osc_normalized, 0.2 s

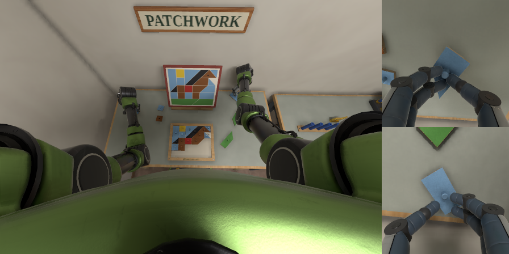R 675 -381 853, -3 12 -99, -25 96 12, 15, tips 0 -17 146, 12 16 147, -12 16 146. L 554 375 873, 11 -8 -99, 16 98 -6, 1, tips 0 10 145, 12 -12 147, -12 -5 146. Base. Head -2 69. Camera 91 -2 1674, 36 -1 -93, -4 -100 0

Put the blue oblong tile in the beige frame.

[0.000, 0.000, 0.000, 0.000, 0.000, 0.000, 0.75, 0.000, 0.000, 0.000, 0.000, 0.000, 0.000, 0.000, 0.000, 0.000, -0.153, -0.324, -0.011, -0.064, -0.101, 0.312, 1.00, 0.000, 0.000, 0.000, 0.000, 0.000, 0.000, 0.000, 0.000, 0.000, 0.000, 0.000, 0.000, 0.000, 0.000]
